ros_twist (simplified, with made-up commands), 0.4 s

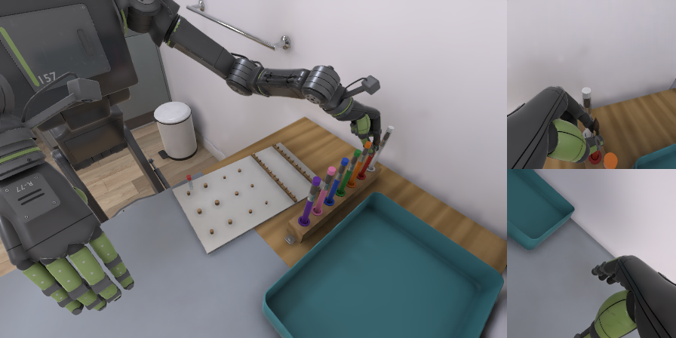R 524 -131 245, 0 0 -100, 100 0 0, 96, tips 15 -12 123, 21 106 124, 4 106 125, -13 107 122, -28 104 102. L 646 460 150, 58 -4 -82, -8 -100 0, 0, tips 16 -38 124, 16 -56 126, 7 -45 65, -10 -43 58, -22 -41 52. Base. Camera 769 -98 570, -48 49 -73, 70 71 2

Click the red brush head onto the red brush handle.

right_twist: {linear: {x: 0.000, y: 0.000, z: 0.000}, angular: {x: 0.00, y: 0.00, z: 0.00}}
right_gripper: {position: 0.096}
right_thumb: {thumb_x: 0.000, thumb_y: 0.000, thumb_z: 0.000}
right_index: {index_x: 0.000, index_y: 0.000, index_z: 0.000}
right_middle: {middle_x: 0.000, middle_y: 0.000, middle_z: 0.000}
right_ring: {ring_x: 0.000, ring_y: 0.000, ring_z: 0.000}
right_little: {little_x: 0.000, little_y: 0.000, little_z: 0.000}
left_twist: {linear: {x: -0.001, y: 0.000, z: -0.013}, angular: {x: 0.00, y: 0.00, z: 0.00}}
left_gripper: {position: 0.000}
left_thumb: {thumb_x: 0.010, thumb_y: -0.063, thumb_z: -0.040}
left_index: {index_x: 0.014, index_y: 0.057, index_z: -0.038}
left_middle: {middle_x: 0.000, middle_y: 0.000, middle_z: 0.000}
left_ring: {ring_x: 0.000, ring_y: 0.000, ring_z: 0.000}
left_little: {little_x: 0.000, little_y: 0.000, little_z: 0.000}
cmd_vel: {linear: {x: 0.000, y: 0.000}, angular: {z: 0.000}}
